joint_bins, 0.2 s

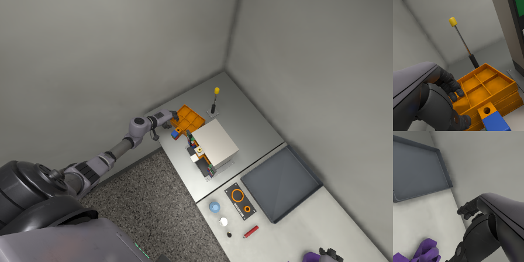R joints -36 30 126 -6 -59 14, 300 -424 260, -4 -39 -92, 100 6 -7, 96, tips 15 -12 123, 26 105 124, 5 106 125, -16 106 122, -40 102 103. L joints -10 23 61 -68 19 91, 430 383 105, 27 -14 -95, -96 4 -28, 34, tips 15 -22 124, 23 -71 125, 5 -71 125, -11 -40 66, -27 -38 59. Torso joints 707. Base. Head 39 69. Camera 204 35 994, 28 23 -93, 63 -78 0

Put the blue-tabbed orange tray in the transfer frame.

128 128 128 128 128 128 255 128 128 128 128 128 128 128 128 128 128 128 128 128 128 128 137 129 116 126 132 131 91 128 128 128 128 128 128 128 128 128 128 128 128 128 128 128 128 128 128 128 128 128
